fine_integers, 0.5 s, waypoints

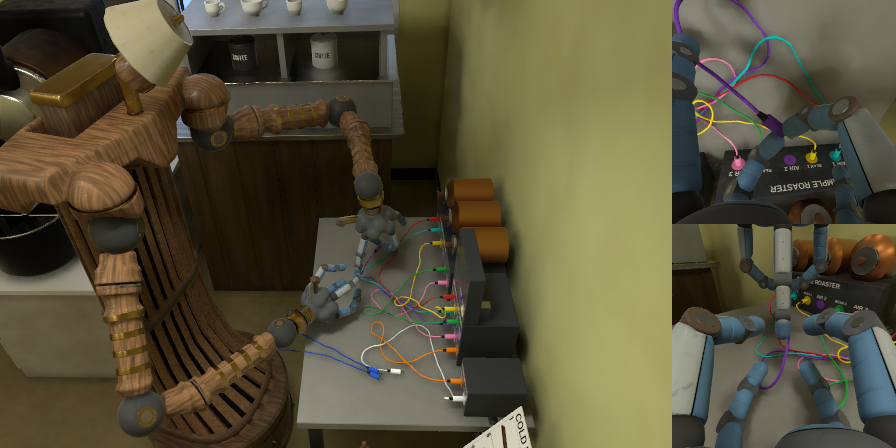R 559 101 102, 41 91 -4, 63 -31 -71, 66, tips 0 -43 179, 43 0 179, 0 43 179, -44 0 179. L 624 249 134, 9 20 -98, -91 41 0, 5, tips 0 11 161, 121 0 176, 0 -13 162, -116 0 177. Base. Camera 950 -1029 1328, -27 72 -64, 95 31 -5
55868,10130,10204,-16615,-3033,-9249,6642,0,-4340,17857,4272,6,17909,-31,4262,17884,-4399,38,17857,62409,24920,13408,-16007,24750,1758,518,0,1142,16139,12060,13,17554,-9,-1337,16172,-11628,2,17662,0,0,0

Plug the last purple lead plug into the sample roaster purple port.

58739,16430,11845,-15949,-2984,-9465,5009,0,-3544,17855,3141,6,17916,-30,3319,17889,-3645,38,17858,62399,24985,13403,-16010,24755,1747,0,0,-1091,13943,12052,12,17561,-9,2049,12619,-11594,2,17677,18,7,3
